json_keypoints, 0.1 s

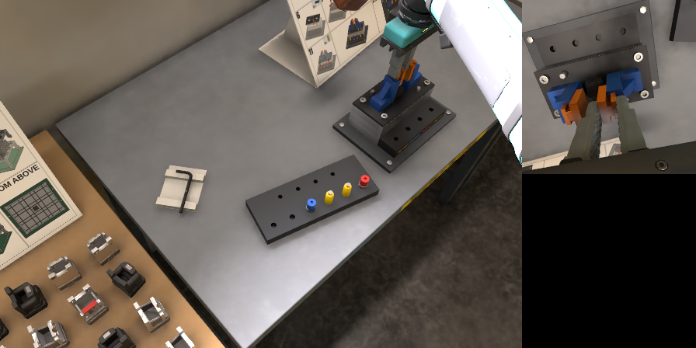R 602 -503 166, 0 1 -100, 22 98 1, 17. Camera 428 200 823, 32 -44 -84, -81 -59 0
{"arm": {"points": [602.8, -503.3, 285.6, 598.3, -520.8, 165.5, 606.6, -484.3, 165.7]}}

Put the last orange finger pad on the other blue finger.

{"arm": {"points": [603.3, -503.6, 279.0, 600.7, -512.8, 158.9, 605.2, -492.9, 159.0]}}
